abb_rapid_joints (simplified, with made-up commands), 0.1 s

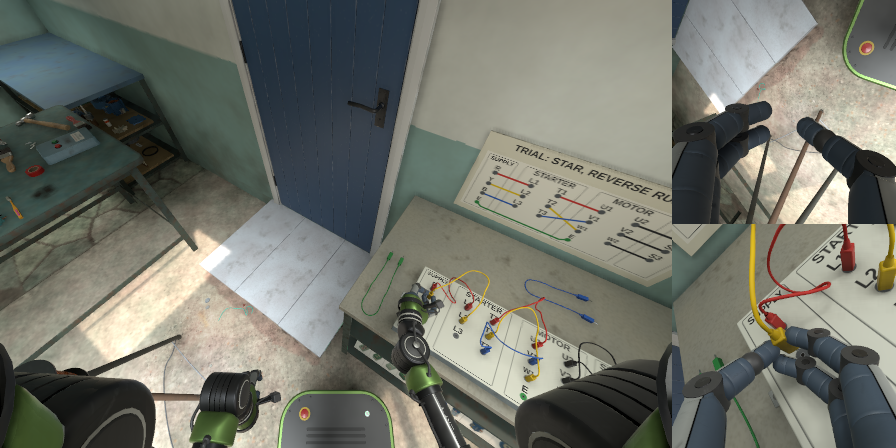R joints -16 -31 113 -80 -28 -142, 423 -281 873, 54 -61 -58, -84 -40 -37, 0, tips 0 -12 145, 12 9 146, -12 -3 141. L joints -3 -48 130 4 -95 13, 192 220 807, 43 7 -90, -89 -16 -44, 21, tips 0 20 145, 12 -19 147, -12 -19 147. Torso joints 663. Base. Head 0 53. Camera 104 0 1661, 61 0 -80, 0 -100 0
T_ROB_R: MoveAbsJ [-16.1,-31.5,113.0,-80.1,-28.2,-142.4], v10, fine, tool0;
T_ROB_R: g_MoveTo 0.0;
T_ROB_R: Set_thumb [0.0,-12.1,145.1];
T_ROB_R: Set_index [11.5,9.4,146.5];
T_ROB_R: Set_middle [-11.5,-3.0,141.5];
T_ROB_L: MoveAbsJ [-3.1,-48.2,129.6,3.6,-95.0,12.8], v10, fine, tool0;
T_ROB_L: g_MoveTo 21.3;
T_ROB_L: Set_thumb [0.0,19.6,145.0];
T_ROB_L: Set_index [11.5,-18.6,147.0];
T_ROB_L: Set_middle [-11.5,-19.0,146.8];
Set_torso [663.2];
Set_base [0.0,0.0,0.0];
Set_head [0.0,52.7];

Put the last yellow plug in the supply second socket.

T_ROB_R: MoveAbsJ [-15.1,-31.7,110.6,-88.8,-26.6,-131.5], v400, fine, tool0;
T_ROB_R: Set_thumb [0.0,-2.4,141.3];
T_ROB_R: Set_index [11.5,-10.6,136.5];
T_ROB_R: Set_middle [-11.5,-2.9,141.4];
T_ROB_L: g_MoveTo 21.2;
T_ROB_L: Set_thumb [0.0,19.7,144.9];
T_ROB_L: Set_index [11.5,-18.5,147.0];
T_ROB_L: Set_middle [-11.5,-19.9,146.9];
